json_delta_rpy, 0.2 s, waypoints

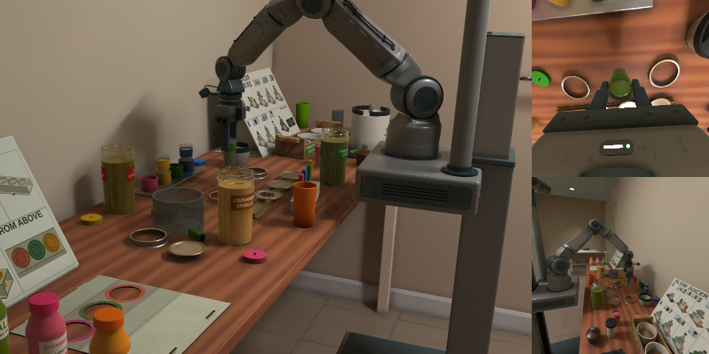R 584 39 125, 0 0 -100, -3 -100 0, 41. Base. Camera -125 1772 569, 31 -91 -28, -94 -33 3

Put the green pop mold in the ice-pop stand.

{"arm": {"position": {"x": 49.8, "y": 7.1, "z": 8.4}, "rotation": {"roll": 0.1, "pitch": -0.3, "yaw": 0.0}, "grip": 0.34}, "base": {"forward": -0.2, "left": 0.0, "turn_left": 0.0}}
